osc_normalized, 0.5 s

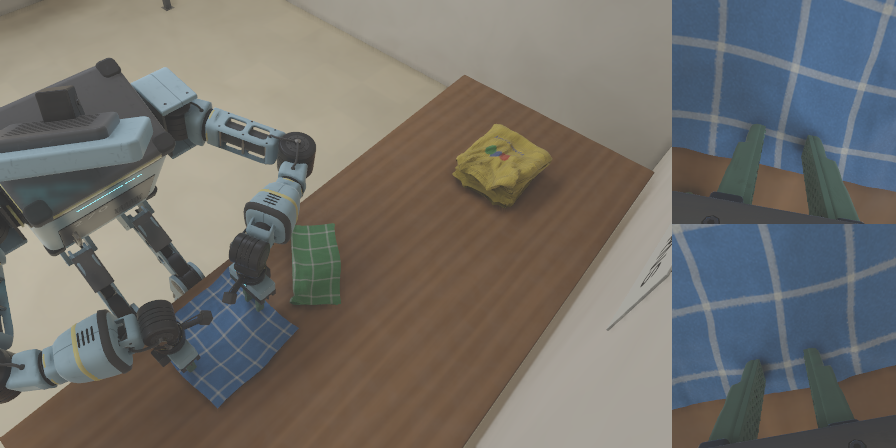R 525 -96 802, 1 6 -100, 100 2 1, 32. L 519 116 802, 0 -6 -100, -100 -3 0, 30. Base. Camera 1048 -199 1903, -40 46 -79, 72 69 4

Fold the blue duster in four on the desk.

[0.002, -0.001, -0.024, 0.000, 0.000, 0.000, 0.42, 0.001, 0.001, -0.025, 0.000, 0.000, 0.000, 0.45, 0.000, 0.000, 0.000]
